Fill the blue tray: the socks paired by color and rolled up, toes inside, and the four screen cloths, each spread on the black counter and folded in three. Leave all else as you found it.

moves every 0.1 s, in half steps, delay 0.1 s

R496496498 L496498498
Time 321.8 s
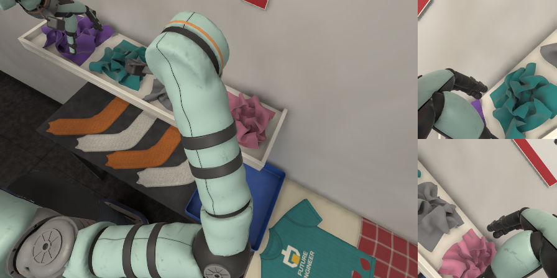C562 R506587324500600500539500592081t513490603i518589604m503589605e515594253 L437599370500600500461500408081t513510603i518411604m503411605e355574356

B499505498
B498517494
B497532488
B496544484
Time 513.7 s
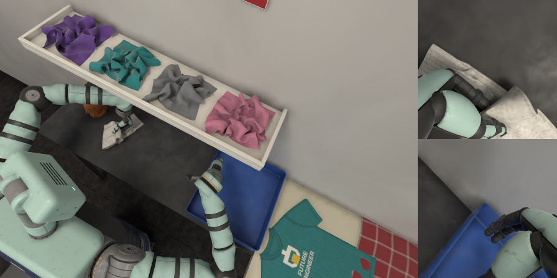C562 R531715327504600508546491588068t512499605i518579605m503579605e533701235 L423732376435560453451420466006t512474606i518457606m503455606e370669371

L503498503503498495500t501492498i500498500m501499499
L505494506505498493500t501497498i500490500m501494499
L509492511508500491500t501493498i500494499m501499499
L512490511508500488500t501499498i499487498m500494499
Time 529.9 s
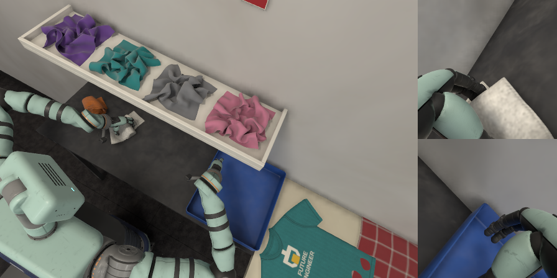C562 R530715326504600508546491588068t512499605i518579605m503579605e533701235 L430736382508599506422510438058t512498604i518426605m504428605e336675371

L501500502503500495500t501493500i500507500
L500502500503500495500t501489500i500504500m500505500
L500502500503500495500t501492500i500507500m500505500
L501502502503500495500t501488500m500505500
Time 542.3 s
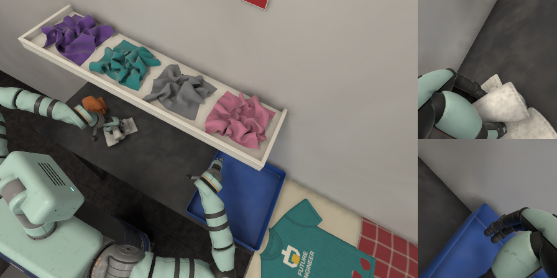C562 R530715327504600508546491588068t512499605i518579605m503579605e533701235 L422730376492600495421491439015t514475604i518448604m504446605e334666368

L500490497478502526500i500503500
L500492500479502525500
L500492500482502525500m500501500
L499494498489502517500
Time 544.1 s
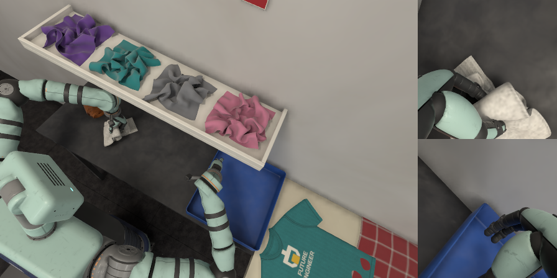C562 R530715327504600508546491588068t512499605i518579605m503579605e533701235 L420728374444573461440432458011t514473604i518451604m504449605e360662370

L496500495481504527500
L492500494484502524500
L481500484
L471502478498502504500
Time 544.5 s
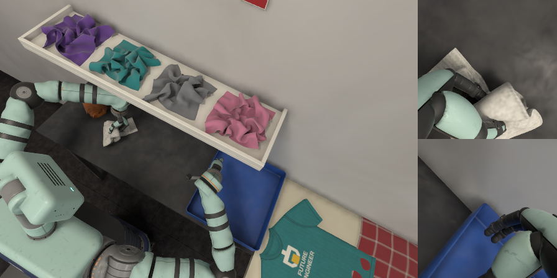C562 R531715327504600508546491588068t512499605i518579605m503579605e533701235 L419728373432557454453418468011t514473604i518451604m504449605e368663369

L468502475
L469502476498502501500
L472502476
L475502479
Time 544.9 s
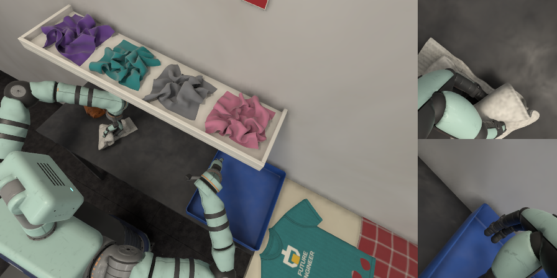C562 R530714326504600508546491588068t512499605i518579605m503579605e533701235 L413729368430555454454417469011t514473604i518451604m504449605e363662370

L485500489
hold
hold
hold
hold
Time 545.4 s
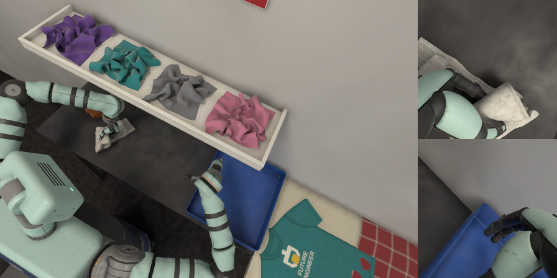C562 R530715327504600508546491588068t512499605i518579605m503579605e533701235 L410730366430555454454416470011t514473604i518451604m504449605e360662370

L495500504500498500500
L495504507
L495506507500496500500
L494508508500494500500
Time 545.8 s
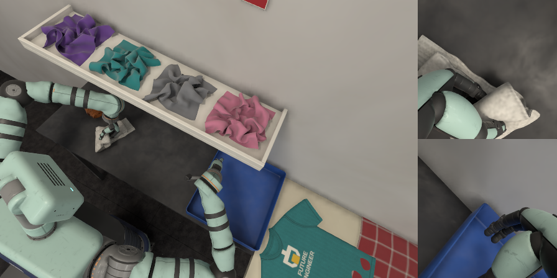C562 R530715327504600508546491588068t512499605i518579605m503579605e533701235 L410731367430555453455416469011t514473604i518451604m504449605e360662370

L495510509503494495500
L499510508506492492500i500502500
L501504507506494492500t500498500i499500500m500499500
L501498504505498493500t499502500i500497500m500497500
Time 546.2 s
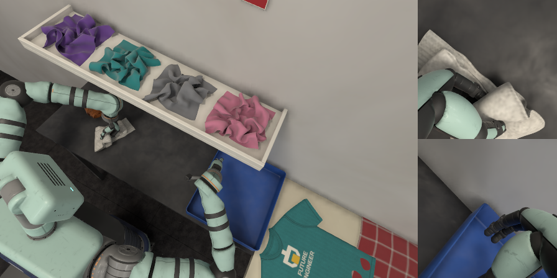C562 R530715327504600508546491588068t512499605i518579605m503579605e533701235 L410733369436559451453419464011t513473604i518450605m504449605e357664371

L501498502t499508500i500490500m500491500
L503498503502502496500t499503500i500495500m500497500
L508494506506502492500t500508500i500491500m500493500
L511490509509502489500t500503500i500497500m500497500
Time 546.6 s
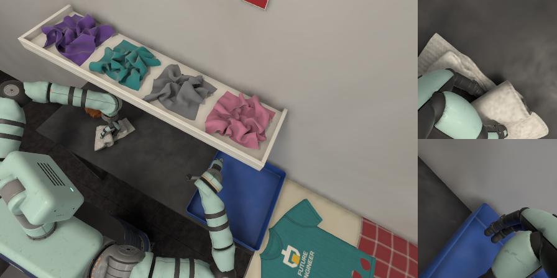C562 R530715327504600508546491588068t512499605i518579605m503579605e533701235 L412733370438563453450422462023t513478604i517443605m504443605e357664371

L513490510510502487500t500505500i500495500m500494500
L512488508510502484500t500502500i500498500m500498500
L503480503513502481500t500505500i500495500m500495500
L493472498516502479500t500503500i500497500m500498500
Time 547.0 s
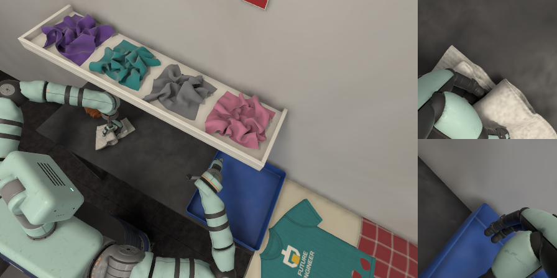C562 R531715327504600508546491588068t512499605i518579605m503579605e533701235 L414731372444572459442431458031t513482604i518439605m504438605e355663371

L489470493518502475500t500507500i500494500m500494500
L489468493518502475500t500503500i500498500m500498500
L489468493518502475500t500507500i500494500m500494500
L489470493518502475500t500502500i500498500m500498500
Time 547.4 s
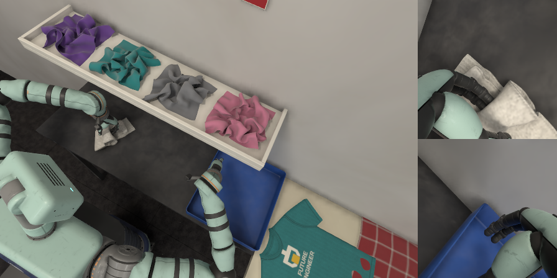C562 R530715326504600508546491588068t512499605i518579605m503579605e533701235 L413725371460588473428452450042t512488604i518433605m504433605e340660368

L488472495516502476500t500507500i500493500m500493500
L489472496515502477500
L492482496508502485500
hold
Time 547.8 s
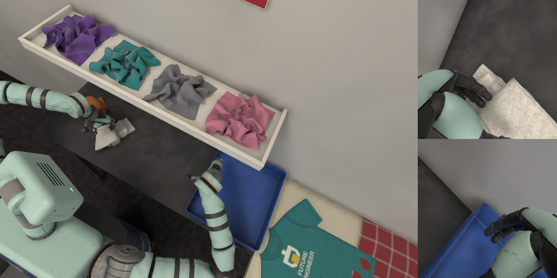C562 R530715327504600508546491588068t512499605i518579605m503579605e533701235 L412720371474595483422469446054t512494604i518427605m504427605e332660365

L499498498
hold
hold
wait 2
L496498501 B500498500
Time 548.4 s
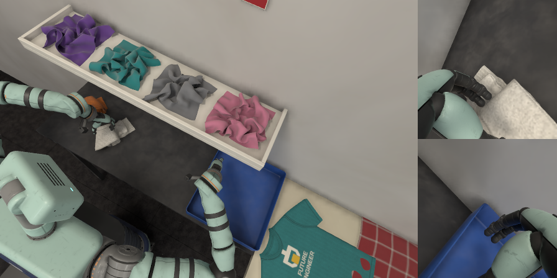C562 R530715327504600508546491588068t512499605i518579605m503579605e533701235 L412720371475595483421469447056t512495604i518427605m504426605e330660365

L490498503 B500496500
L488496505 B500494500
L485496504 B500492500
L482496507 B500490500
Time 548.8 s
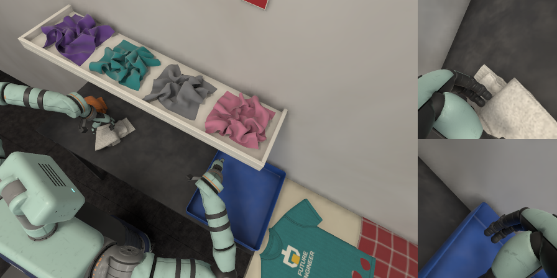C562 R532715326504600508546491588068t512499605i518579605m503579605e535701234 L411720371475595482421469447056t512495604i518427605m504426605e330661363

L479496510 B500488500
L478498511 B500487500
L475498511 B500486500
L473496512 B500485501
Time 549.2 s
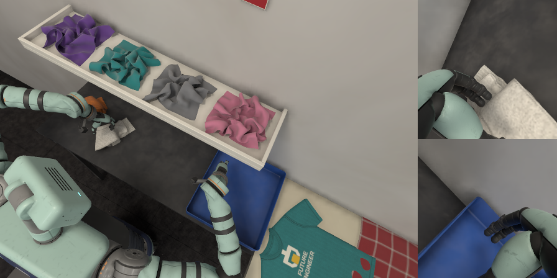C562 R537715323504600508546491588068t512499605i518579605m503579605e540701231 L412720371475595482421469447056t512495604i518427605m504426605e330662359

L472496513 B499485501
L472498513 B499485500
L472496513 B500485500
L472496513 B500485500
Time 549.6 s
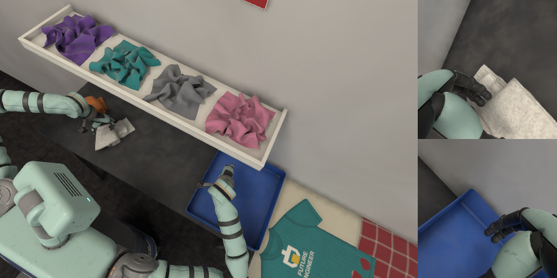C562 R542715320504600508546491588068t512499605i518579605m503579605e544701229 L411720371475595483421469447056t512495604i518427605m504426605e331663354

L475498513 B500485500
L475498511 B500486500
L476498509 B500487500
L479496510 B500488500
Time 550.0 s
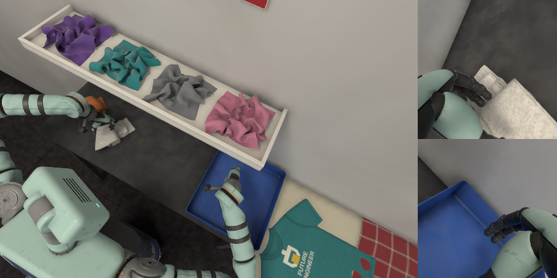C562 R548715317504600508546491588068t512499605i518579605m503579605e551701225 L412720371475595483421469447056t512495604i518427605m504426605e332664348

L481496508 B500490500
L484498506 B500492500
L487498506 B500494500
L490498503 B500496501
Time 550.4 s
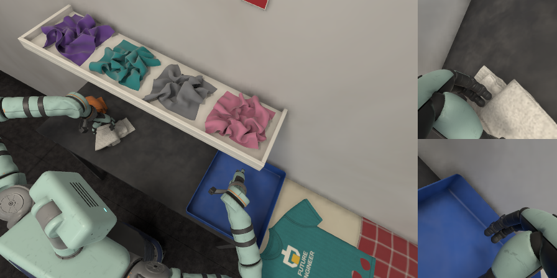C562 R552715315504600508546491588068t512499605i518579605m503579605e555701223 L412720371475595483421469447056t512495604i518427605m504426605e334664345

hold
hold
L496498498502500499500t500499500i500501500m500501500
L492496494507502489500t500504500i500497500m500497500
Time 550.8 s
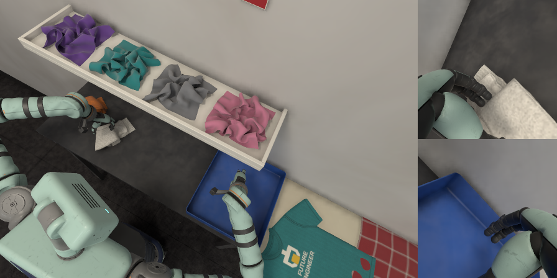C562 R552715315504600508546491588068t512499605i518579605m503579605e555701223 L411720371475595482421469447056t512495604i518427605m504426605e333664344

L485494489512504480500t500502500i500498500m500498500
L481494487516504476500t500506500i500494500m500494500
L480496488515504474500t500501500i500499500m500499500
L481496487515504474500t500506500i500494500m500494500
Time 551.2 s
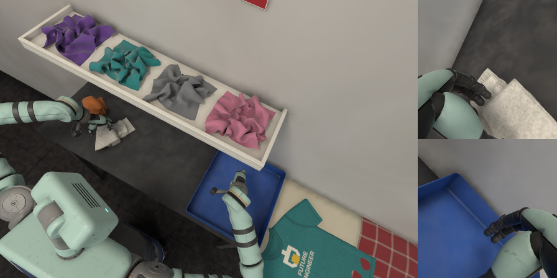C562 R552714315504600508546491588068t512499605i518579605m503579605e555701223 L409720370489599493417487446063t512498604i518423605m504423605e323666335

L483496489515504474500t501502500i500499500m500499500
L483498489516506476500t501507500i500493500m500493500
L483498489515504477500t500506500m500494500
L488496492508502485500t500505500i500495500
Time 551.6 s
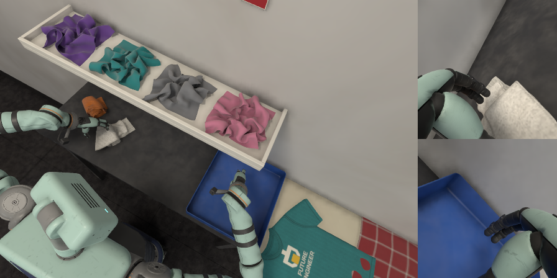C562 R552715315504600508546491588068t512499605i518579605m503579605e555701223 L406720368506600503414506449070t513502604i518420605m503420605e316667327

L496496495
hold
hold
hold
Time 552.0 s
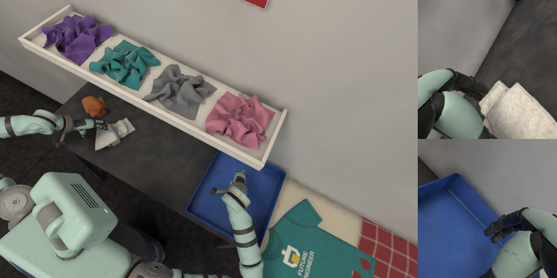C562 R552715315504600508546491588068t512499605i518579605m503579605e555701224 L405720367512599507415514450080t513507604i518415605m503415605e313668323

hold
hold
L500496497
hold
hold
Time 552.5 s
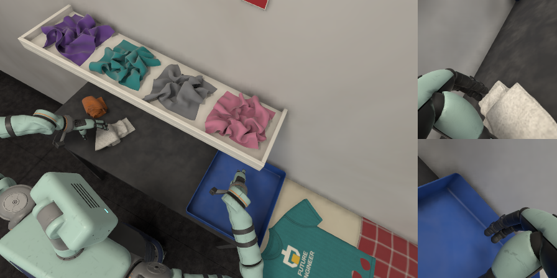C562 R552715315504600508546491588068t512499605i518579605m503579605e555701224 L405720367512599507415514450080t513507604i518415605m503414605e313668323

hold
L506518513507500489500t500503499i500497499m500497500
L513538525512500480500
L509544516511500483500
L501542504508500488500t500501500
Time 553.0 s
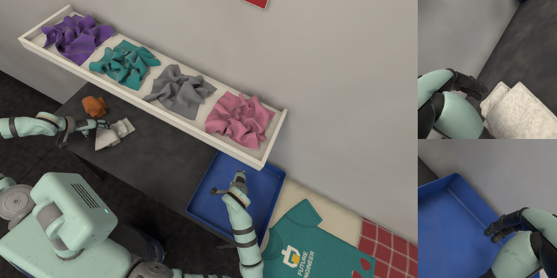C562 R552715315504600508546491588068t512499605i518579605m503579605e555701224 L407725371521597512416524451081t512509604i518412604m503412605e314668325

L497540497505500491500m500499500
L497536497504500492500t500495501i500505501m500503500
L503524500t500494501m500501500
L507510502t500492502i500506502m500502500
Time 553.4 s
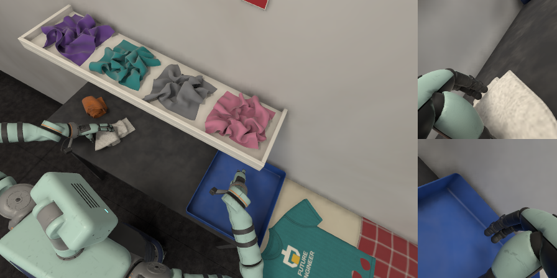C562 R552714315504600508546491588068t512499605i518579605m503579605e555701224 L408734371527595515418531452081t513508604i518414605m503413605e315669327

L508502504501500502500t500495500i500506500m500504500
L508500504t500495500m500508500
L505500503503500497500t500496500m500511500
L503500503505500493500t500493500i500504500m500507500
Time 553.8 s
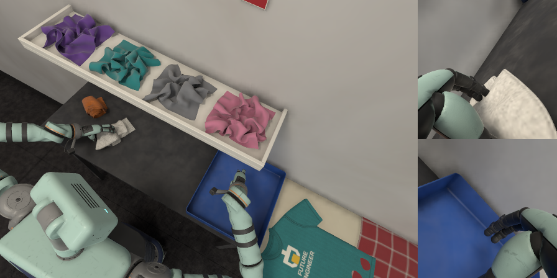C562 R552714315504600508546491588068t512499605i518579605m503579605e555701224 L410735372527595516418531452071t512503604i518421605m503418605e317670329

L503502503505500491500t500494500i500506500m500505500
L504502505505500491500t501490500i500506500m500505500
L504504507507500489500t502486501i500505500m500505500
L506506513505500488500t503486501i500506500m500507500
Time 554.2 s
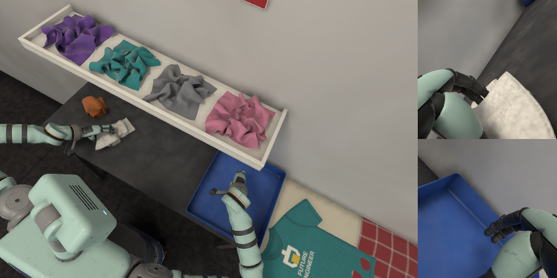C562 R552714314504600508546491588068t512499605i518579605m503579605e555701224 L410735371531593519419536454064t510503604i518427605m503426605e316670329

L509508516504498486500t503486501i500506500
L510508515505500488500t503486501i500505500m500507500
R501502507 L501504507498500501500t503486501i500505500
L503502503t502486500i500505500m500505500
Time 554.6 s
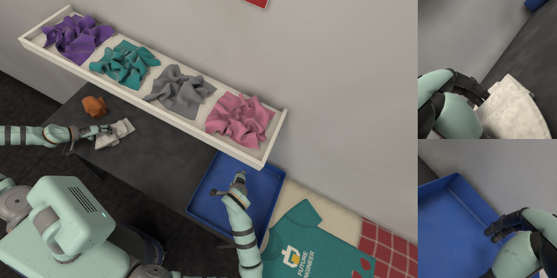C562 R552715314504600508546491588068t512499605i518579605m503579605e555702224 L409735372537591520422542453052t511497604i518432605m504431605e316670328

Lt500496500i500505500m500505500
Lt501498501
Li500502500m500501500
R497494497 L500488500t500496500i500503500m500501500
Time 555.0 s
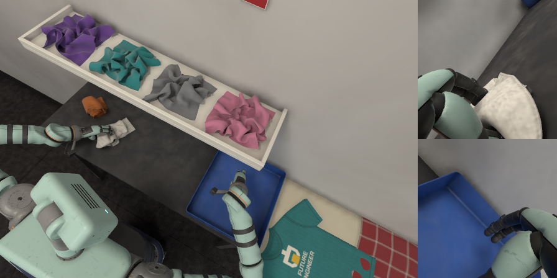C562 R553715315504600508546491588068t512499605i518579605m503579605e555702224 L410736372534592518421539453035t513484604i518437605m504437605e316670328

Lt500495499i500504499m500502499
Lt500495499
L499494498502500499500t500496499i500504499m500503499
Li500502500m500502500
